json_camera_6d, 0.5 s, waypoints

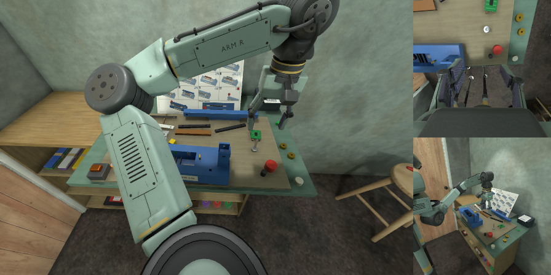R 166 -41 446, 0 69 73, 99 8 -8, 73. Base. Camera 520, 0 -69 -73
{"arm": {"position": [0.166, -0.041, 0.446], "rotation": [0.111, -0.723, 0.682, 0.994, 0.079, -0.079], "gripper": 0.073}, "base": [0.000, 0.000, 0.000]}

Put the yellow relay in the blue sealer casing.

{"arm": {"position": [-0.023, -0.051, 0.523], "rotation": [0.314, -0.687, 0.656, 0.949, 0.230, -0.214], "gripper": 0.036}, "base": [0.000, 0.000, 0.000]}
